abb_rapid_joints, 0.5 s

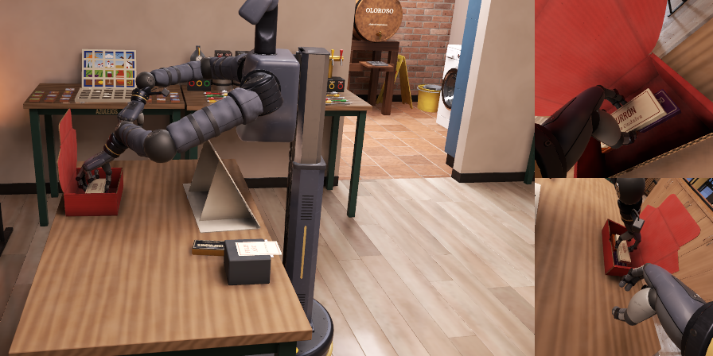R joints 72 61 -80 106 93 -52 -22, 507 -198 153, 0 0 -100, 46 89 0, 41, tips 15 19 124, 24 74 125, 6 75 125, -10 40 66, -21 39 60. L joints 65 21 -86 87 30 -74 79, 601 44 54, 0 0 -100, -100 -8 0, 53, tips 15 -15 124, 24 -82 125, 7 -83 125, -10 -42 56, -22 -41 51. Torso joints 683. Base. Camera 197 1906 790, -9 -93 -35, -100 7 5
T_ROB_R: MoveAbsJ [71.9,60.8,-80.4,106.4,93.4,-51.6,-22.4], vmax, fine, tool0;
T_ROB_R: g_MoveTo 40.7;
T_ROB_R: Set_thumb [15.3,18.8,124.4];
T_ROB_R: Set_index [23.6,74.4,125.1];
T_ROB_R: Set_middle [6.2,74.6,125.4];
T_ROB_R: Set_ring [-9.7,40.4,66.2];
T_ROB_R: Set_little [-21.3,39.0,59.7];
T_ROB_L: MoveAbsJ [65.0,21.1,-86.2,87.2,30.4,-73.7,78.7], vmax, fine, tool0;
T_ROB_L: g_MoveTo 52.5;
T_ROB_L: Set_thumb [15.3,-15.0,124.4];
T_ROB_L: Set_index [23.6,-82.3,125.3];
T_ROB_L: Set_middle [6.7,-82.6,125.3];
T_ROB_L: Set_ring [-10.0,-42.5,56.2];
T_ROB_L: Set_little [-21.7,-41.3,51.0];
Set_torso [683.1];
Set_base [0.0,0.0,0.0];

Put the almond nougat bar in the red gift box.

T_ROB_R: Set_thumb [15.5,18.9,124.5];
T_ROB_R: Set_index [23.6,74.6,125.1];
T_ROB_R: Set_middle [6.3,74.8,125.5];
T_ROB_R: Set_ring [-9.7,40.4,66.3];
T_ROB_R: Set_little [-21.4,39.1,59.9];
T_ROB_L: MoveAbsJ [64.8,20.8,-87.6,86.2,30.0,-72.3,79.7], vmax, fine, tool0;
T_ROB_L: g_MoveTo 37.8;
T_ROB_L: Set_thumb [15.8,-21.5,123.9];
T_ROB_L: Set_index [23.6,-78.8,125.3];
T_ROB_L: Set_middle [6.2,-79.1,124.8];
T_ROB_L: Set_ring [-10.1,-42.8,56.1];
T_ROB_L: Set_little [-21.4,-41.3,50.9];
